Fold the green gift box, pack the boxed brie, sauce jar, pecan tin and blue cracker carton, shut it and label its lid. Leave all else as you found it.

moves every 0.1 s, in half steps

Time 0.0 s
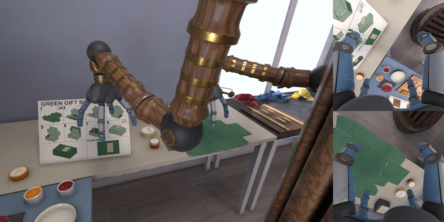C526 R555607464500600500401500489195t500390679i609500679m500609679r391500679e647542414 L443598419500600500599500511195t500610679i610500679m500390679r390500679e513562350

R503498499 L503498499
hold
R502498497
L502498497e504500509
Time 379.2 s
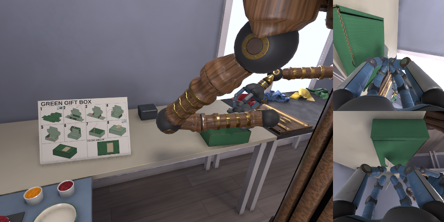C526 R612613504432572485466451420022t500479679i521500679m500521679r479500679e751541471 L598618482480545587424437515001t500510679i511500678m500489679r489499678e506592418

L533500485e533536473
Le509512489
R497500497
Lt500483489i481501488r522501485
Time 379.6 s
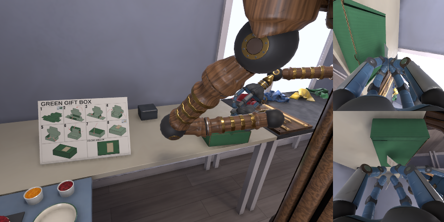C526 R612614504432572485466451420022t500479679i521500679m500521679r479500679e751541471 L600618481480545587424437516001t500510679i511500678m500489679r489499678e511597414

hold
hold
L499498496
hold
hold
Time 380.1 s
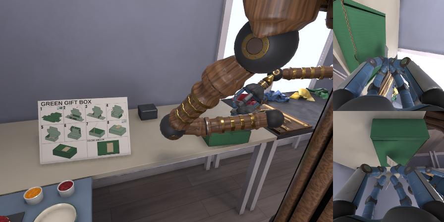C526 R612614504432572485466451420022t500479679i521500679m500521679r479500679e751541471 L600618481481545587424437516001t500509679i511500678m500489679r489499678e511597414

hold
L496508507500498500500
L494518514500496500500
L496528510
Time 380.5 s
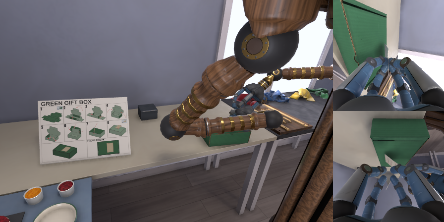C526 R612614504432572485466451420022t500479679i521500679m500521679r479500679e751541471 L600621483479545587424437515001t500509679i511500678m500489679r489499678e511597414

R494500497 L497536500500498500500m501520488
R473510493 L499538493
R452524489e466516531 L501534487
R434538484e453522541 L500526489
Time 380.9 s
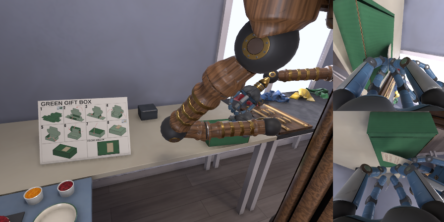C526 R604618503432572484466450420022t500479679i521500679m500521679r479500679e747543474 L600629482478545587424437514001t500509679i511500678m500489679r489499678e511599412

R428548484e446532539 L500520492
R445554487e453536527 L500510494
R467552490
R486542491
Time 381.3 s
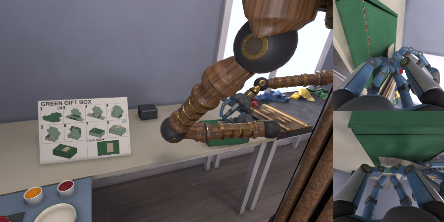C526 R594630500432572484466450420022t500479679i521500679m500521679r479500679e737550480 L600632481479545586424437514001t500509679i511500678m500489679r489499678e512599412

R496528496
R499518499
R499514499
R499514496
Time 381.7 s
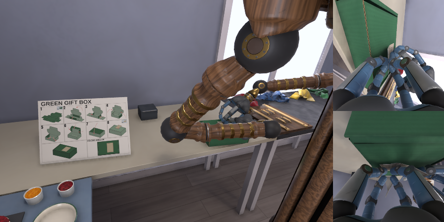C526 R594632501432572485466451420018t500483677i517502678m500521679r479500679e736553480 L600632481479546586424437514001t500509679i511500678m500489679r490499678e512599411

R499514496t500496502i504497501
Rt500494503i505496502
Rt500493504i507495503
Rt500491505i508495504
Rt500490505i509494504
Rt500489506i509494504 Lt499482489i482501489m500520488r522502485
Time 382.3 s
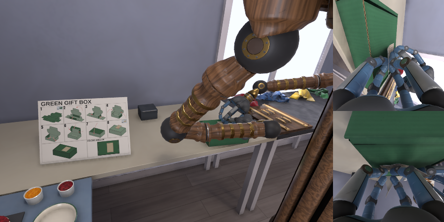C526 R594633501432572485465451420017t500484676i517502677m500521679r479500679e736553480 L600632481479546586424437514001t500509679i511500678m500489679r490499678e512599411

Rt500488506i510493504
Rt500487506i511493504
Rt500487507i511493504 Lt499482488r521501486
Rt500486507i512493504 Lt499486491i486501492m500515491r516501490
Rt500485507i513494504 Lt500495497i495500497m500505497r506500497
